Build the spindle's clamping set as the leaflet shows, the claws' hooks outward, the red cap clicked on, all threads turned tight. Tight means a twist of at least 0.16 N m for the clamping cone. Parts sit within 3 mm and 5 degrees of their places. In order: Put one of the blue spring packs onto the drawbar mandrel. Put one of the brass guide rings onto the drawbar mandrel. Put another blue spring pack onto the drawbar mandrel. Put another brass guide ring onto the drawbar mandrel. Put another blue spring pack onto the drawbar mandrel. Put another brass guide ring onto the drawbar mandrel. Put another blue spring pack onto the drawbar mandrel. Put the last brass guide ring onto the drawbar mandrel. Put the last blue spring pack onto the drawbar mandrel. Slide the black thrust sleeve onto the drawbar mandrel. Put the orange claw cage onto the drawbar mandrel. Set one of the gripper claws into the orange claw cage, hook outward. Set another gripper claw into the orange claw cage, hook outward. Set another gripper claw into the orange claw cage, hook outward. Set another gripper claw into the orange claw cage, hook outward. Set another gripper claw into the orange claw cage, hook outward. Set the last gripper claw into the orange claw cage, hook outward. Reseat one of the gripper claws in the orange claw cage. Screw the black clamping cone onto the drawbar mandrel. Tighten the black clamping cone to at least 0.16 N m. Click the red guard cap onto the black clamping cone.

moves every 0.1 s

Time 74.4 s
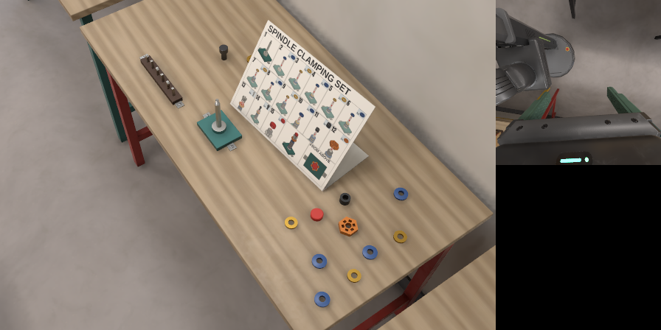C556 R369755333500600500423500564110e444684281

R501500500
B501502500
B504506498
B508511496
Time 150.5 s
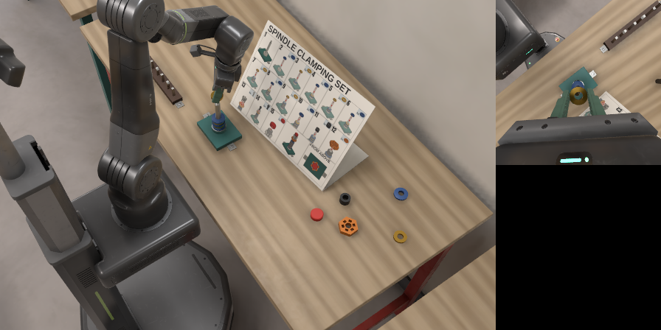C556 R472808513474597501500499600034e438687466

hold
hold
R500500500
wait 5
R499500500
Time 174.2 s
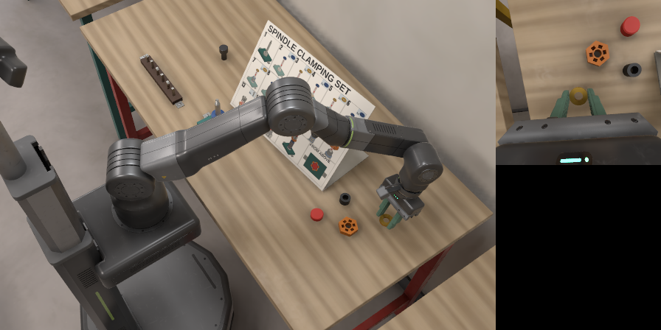C556 R585836430478597486449501586035e516737448

R464473522
R464473522
R464472521
R465471521500500501500
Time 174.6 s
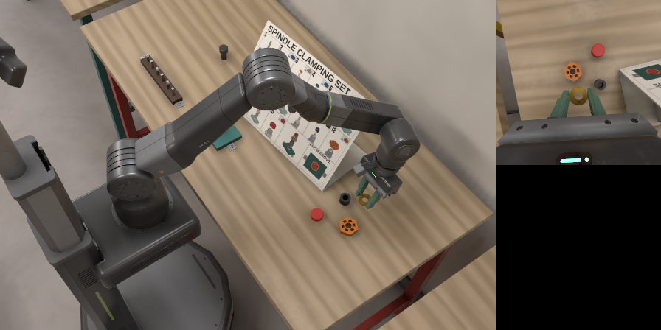C556 R570825440478597486449501586035e503720453

R467472521
R469474521
R472482518
R476490515
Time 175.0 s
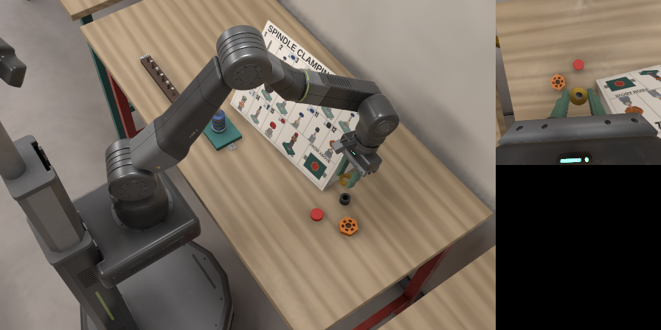C556 R557815448478597486449501586035e491709456

R482498511
R488502507
R493502503
R497500501
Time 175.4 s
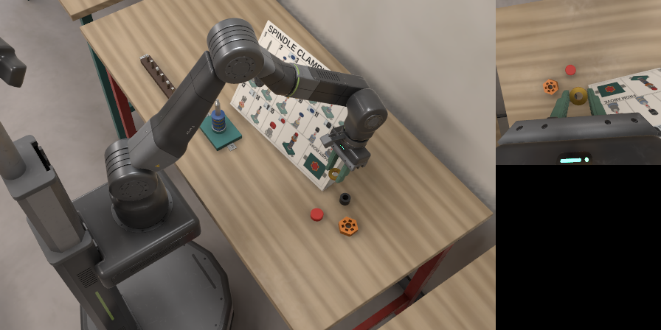C556 R551815452477596486450500586035e488707457

hold
hold
hold
B499503500
B497513500
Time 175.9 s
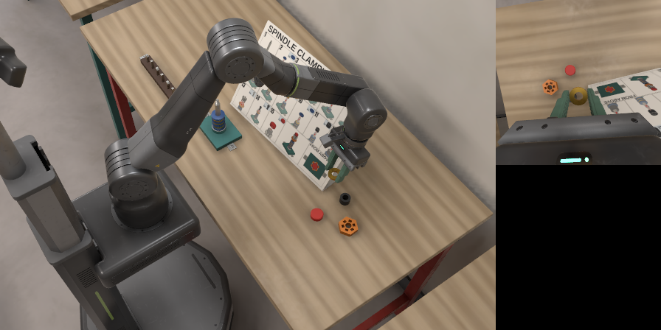C556 R551815452477596487450500586035e488707458

B493528499
B490542499
B487551499
B486556499
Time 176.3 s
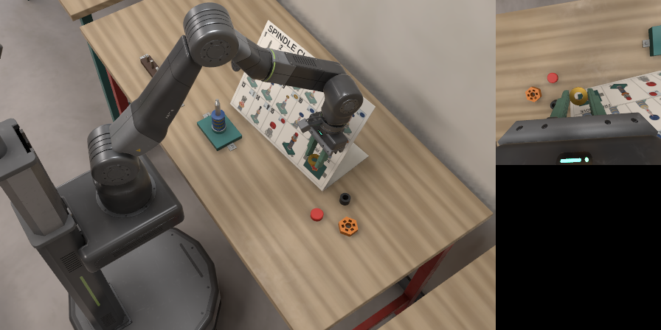C556 R536815465477596486450500586035e475706469

B486557498
B487555499
B488548499
B491537499
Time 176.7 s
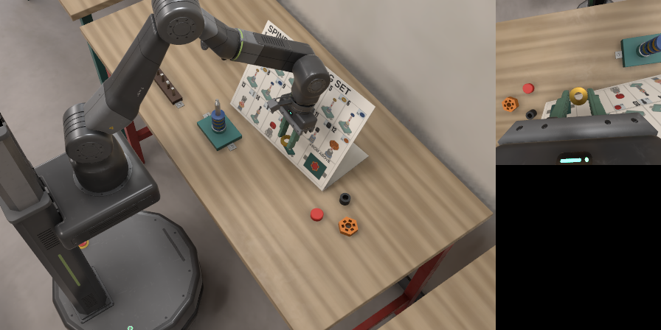C556 R519815480477596486450501587035e458707485

B494523499
B498510500
hold
hold
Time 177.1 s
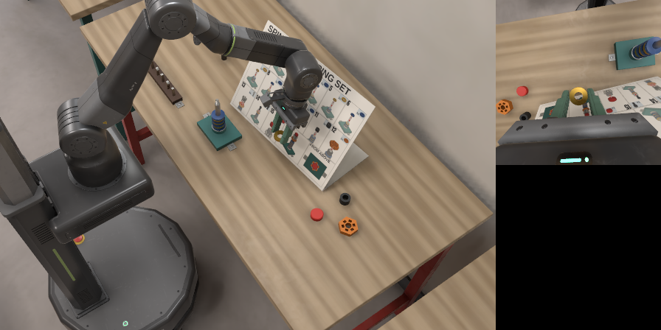C556 R517815483477596487450500587035e453707489

hold
hold
hold
hold
hold
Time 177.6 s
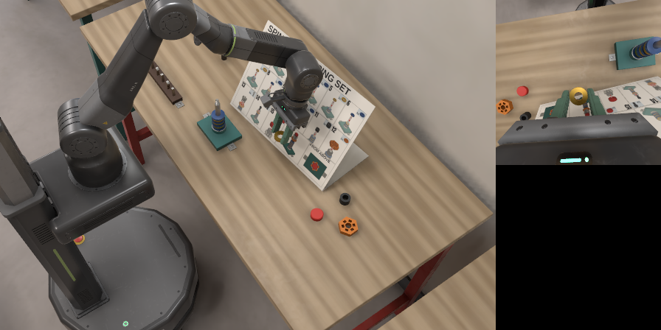C556 R517815483477596487450500587035e453707489

R492493505
R484488512
R473485519
R465487522500499500500
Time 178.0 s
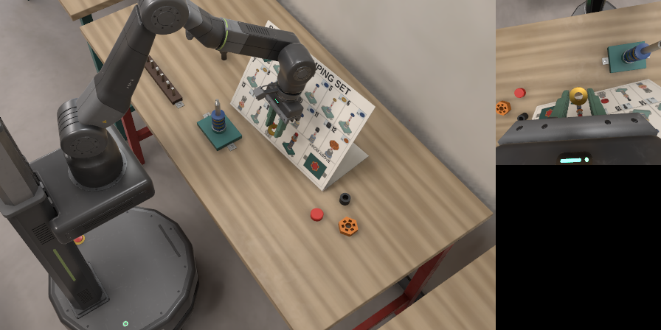C556 R511811487477596487450500587035e447703490

R460490524
R458494525
R458494525500499501500
R458493525
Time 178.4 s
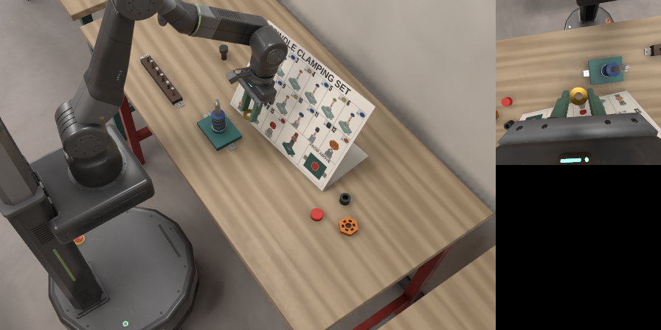C556 R493808498477596486449501586035e434696493

R459493526501500500500
R461494525501501500500
R467497520
R474501516500501500500
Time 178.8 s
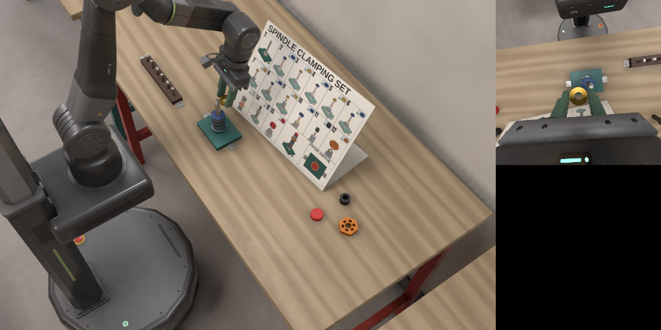C556 R477806508478596486449500586035e422691494

R482504511
R488504507
R494502503
hold
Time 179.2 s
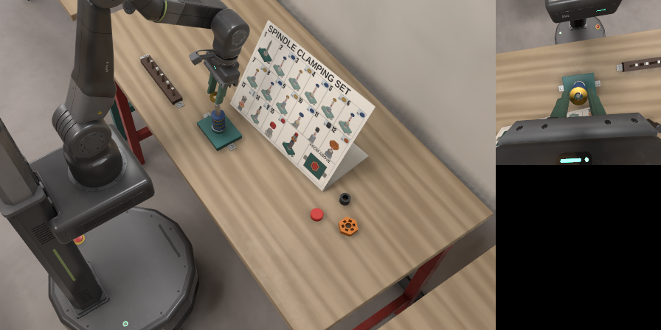C556 R472808512478596486450501587035e420690495

hold
hold
R499500499
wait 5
R500500499
hold
hold
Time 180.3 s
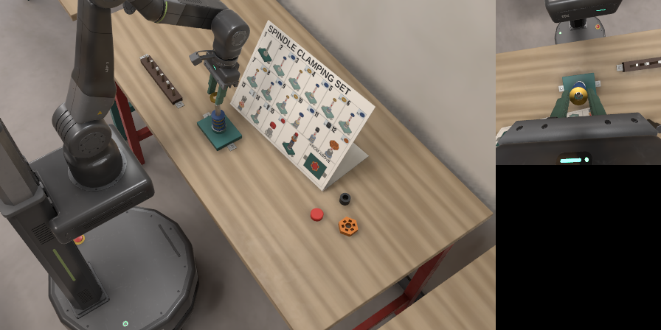C556 R472808512477596486450500586035e420690495

hold
R501505500
R501510500501500500500
R501513499
R500514499
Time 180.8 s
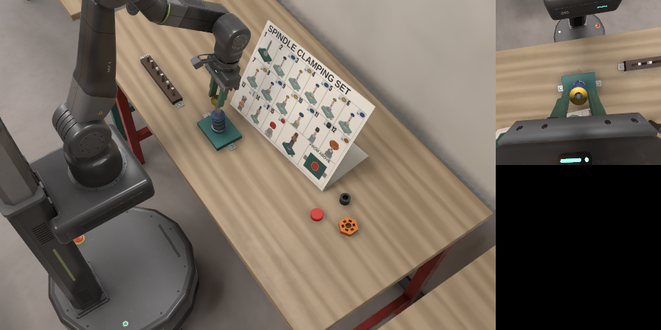C556 R472812512477597487450500586035e422691496

R499516500
R499518500
R499520499
R499521499
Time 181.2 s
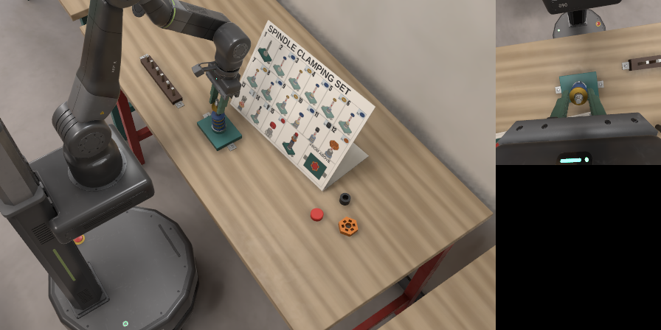C556 R472820512477597487450500586035e427694500

R499517499
R499512499500500500515
R499506499
hold
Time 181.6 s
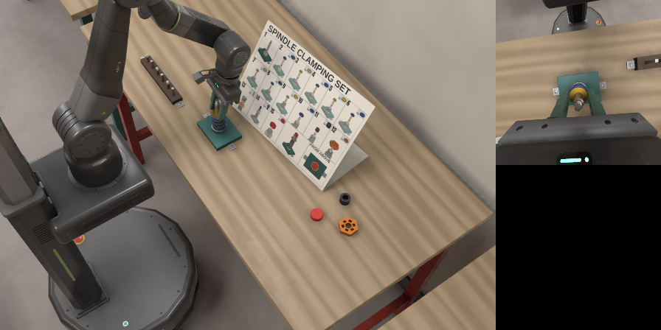C556 R472826512477597487450500586034e431696502

hold
hold
R500499500
hold
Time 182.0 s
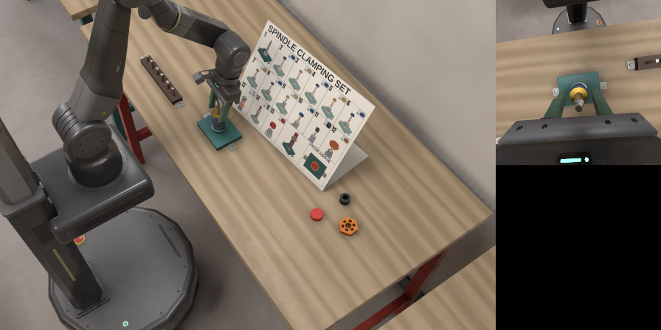C556 R472826512477597487450500586050e431696502

hold
hold
R503488502
R508475505500499500500
R514463509500497500500
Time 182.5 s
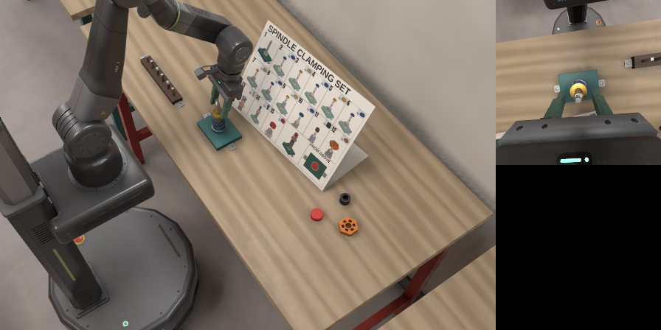C556 R474821513477597487449500586050e429695501

R519457512500494500500
R522454515499490500500
R525454516499487501500
R528457518499483502500
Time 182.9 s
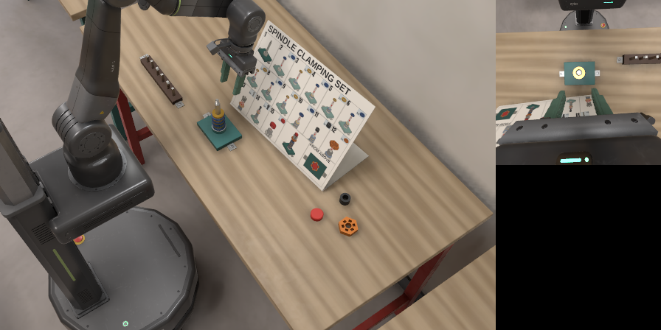C556 R484801519479596483438500579050e425693499

R530460520498480502500
R533463522498477502500
R535465522497475502500
R537468523495473503500
